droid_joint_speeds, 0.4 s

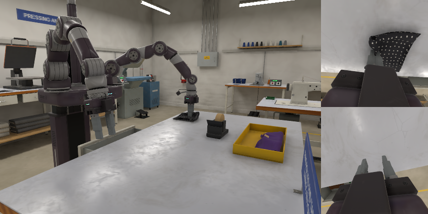R joints 16 34 32 65 5 38 -20, 564 -317 964, 20 0 -98, 0 -100 0, 44. L joints 32 61 2 77 2 40 -33, 483 448 881, 0 -2 -100, 0 -100 2, 3. Torso joints 750. Base. Camera 1143 -802 1195, -57 80 -19, 81 58 0

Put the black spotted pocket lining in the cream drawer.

[0.00, 0.00, 0.00, 0.00, 0.00, 0.00, 0.00, 0.53, 0.00, -0.32, -0.01, 0.21, 0.03, 0.03, 0.04, 1.00, 0.001, 0.000, 0.000, 0.000]
